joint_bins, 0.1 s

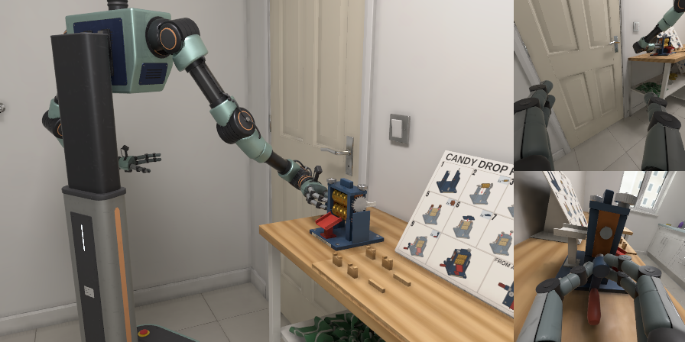R joints 11 26 38 -43 -97 -156, 224 -675 925, -63 -77 -13, -77 59 23, 11, tips 0 -15 144, 12 14 145, -12 14 145. L joints -12 24 64 -54 79 132, 374 226 931, 44 -90 -2, -88 -43 -19, 126, tips 0 75 145, 12 -74 147, -12 -74 147. Torso joints 886. Base. Camera -981 -1171 1339, 82 52 -23, 53 -85 -2

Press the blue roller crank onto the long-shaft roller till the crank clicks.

129 126 129 126 126 128 0 128 128 128 128 128 128 128 128 128 129 128 127 128 128 128 255 128 128 128 128 128 128 128 128 128 128 128 128 128
